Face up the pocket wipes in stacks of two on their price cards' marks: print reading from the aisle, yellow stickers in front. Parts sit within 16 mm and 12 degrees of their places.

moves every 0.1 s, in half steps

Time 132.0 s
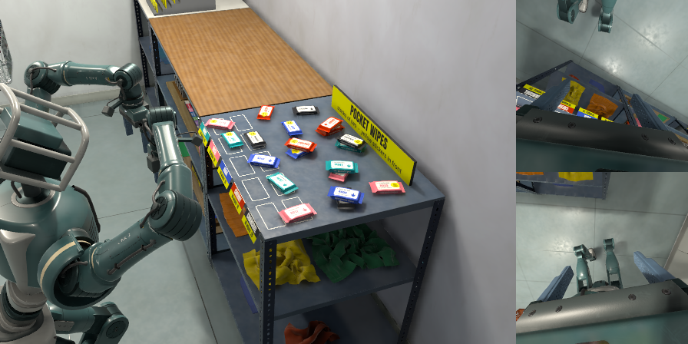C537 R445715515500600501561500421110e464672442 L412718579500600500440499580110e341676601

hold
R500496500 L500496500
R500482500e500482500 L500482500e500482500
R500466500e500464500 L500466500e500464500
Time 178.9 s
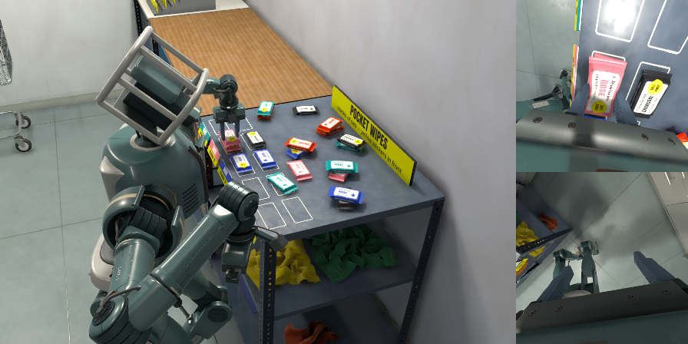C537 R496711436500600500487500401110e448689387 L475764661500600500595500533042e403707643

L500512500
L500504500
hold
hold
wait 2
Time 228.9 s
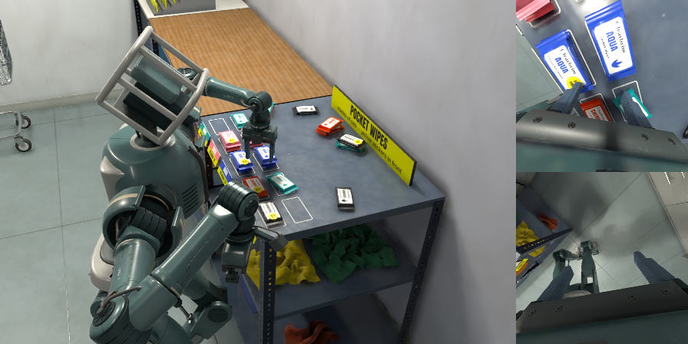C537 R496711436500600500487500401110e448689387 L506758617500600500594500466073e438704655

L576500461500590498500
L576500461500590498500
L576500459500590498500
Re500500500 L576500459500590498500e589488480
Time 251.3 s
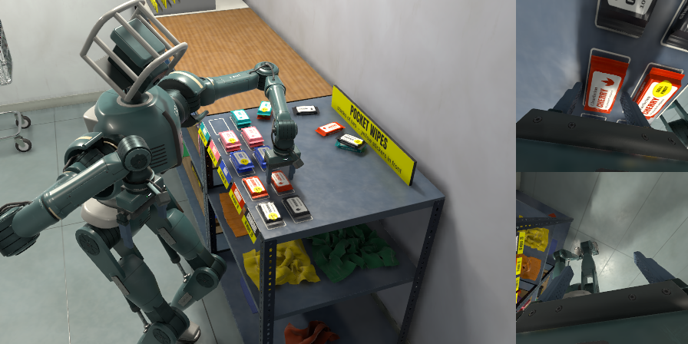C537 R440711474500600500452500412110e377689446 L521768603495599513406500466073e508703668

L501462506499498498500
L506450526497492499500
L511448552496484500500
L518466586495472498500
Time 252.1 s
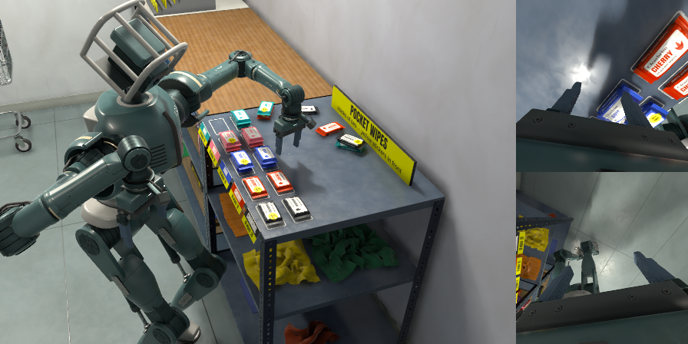C537 R440711474500600500452500412110e377689446 L529757637496600504426499433073e485702691

L530502621495462494500
L528502622497462493500
L528502622497462493500e443508524
Re504504498 L528502622497462493500e453510518
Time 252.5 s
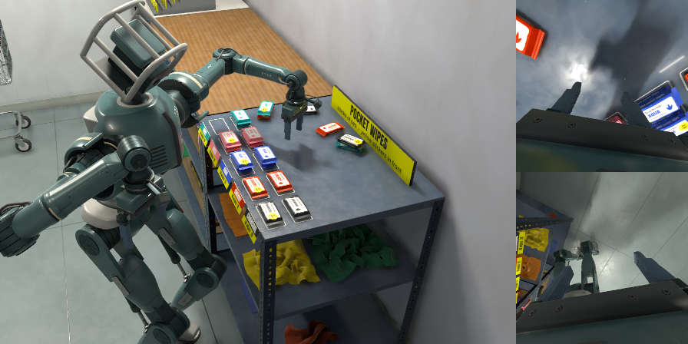C537 R440711474500600500452500412110e377689447 L534758660499600500445500416073e470703698

L527500620497462493500e463510511
L529500619497462493500
L528502622499462494500
L529502623499462494500
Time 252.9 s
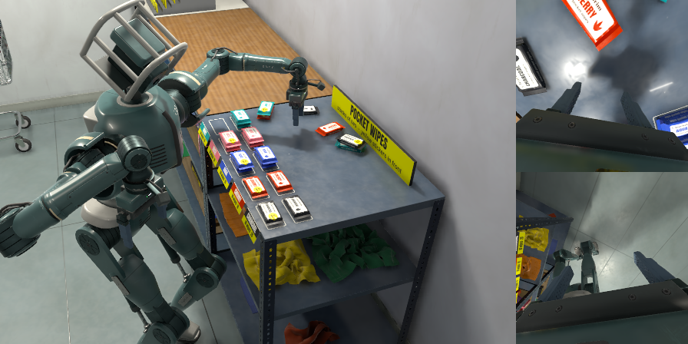C537 R440711474500600500452500412110e378690446 L541758690505600498475499403073e464704700

L529502623500462491500
L530502621500462491500
L529502619500462491500
L528508606501466493500
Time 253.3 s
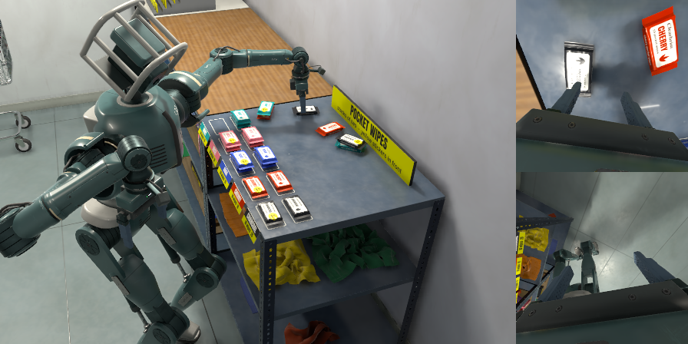C537 R440711474500600500452500412110e378690446 L547759717512599499503498400073e467703699

L524514590504470494500
L517516556503482496500
L508514521501494497500
L504508503
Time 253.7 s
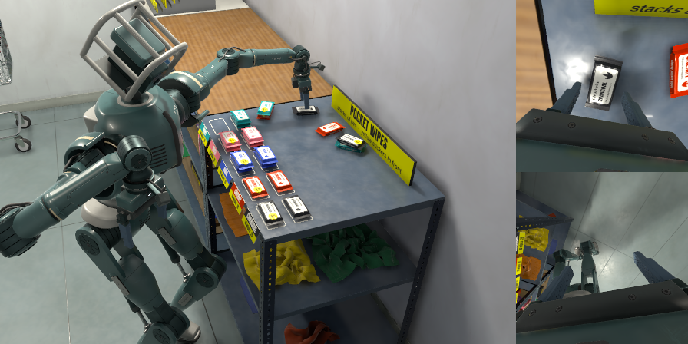C537 R440711474500600500452500412110e378690446 L549762727514599501514499401073e473703697

L502502499502500499500
L502500499
hold
L502504499
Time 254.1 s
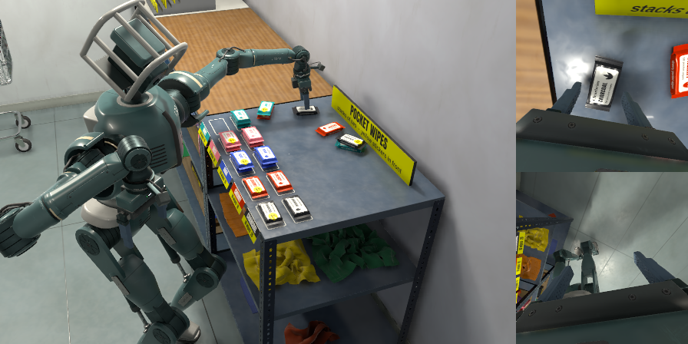C537 R440711474500600500452500412110e378690446 L550762727514599501514499401073e473703697

L503522496
L505540496503502501500
L502540499
L500528500
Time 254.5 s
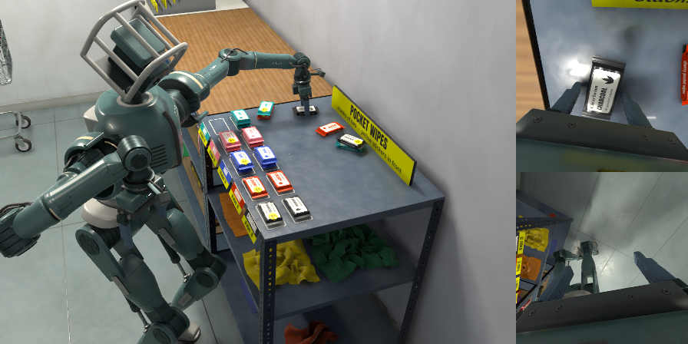C537 R440711474500600500452500412110e378690446 L550769726514599502513501401073e474703697

L500512500
hold
hold
L500500500
L500500500500500500470
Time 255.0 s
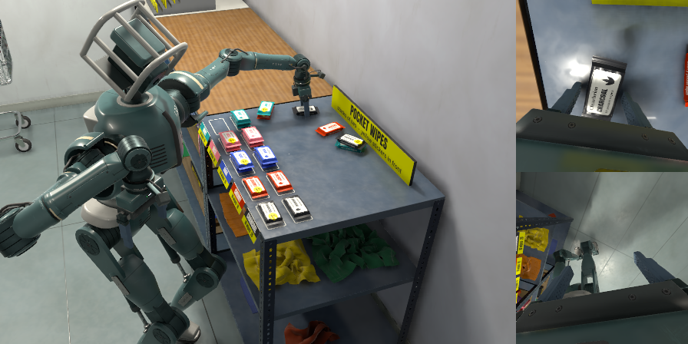C537 R440711474500600500452500412110e378690446 L550770726514599502513500401073e474703696

hold
L500498500
hold
L500496500
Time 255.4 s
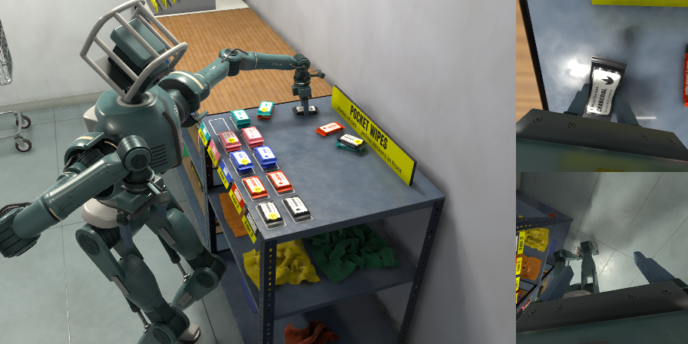C537 R440711474500600500452500412110e378690446 L550770726514599502513500401043e474703696

hold
L500494496
L500480480498504501500
L496464458498510501500
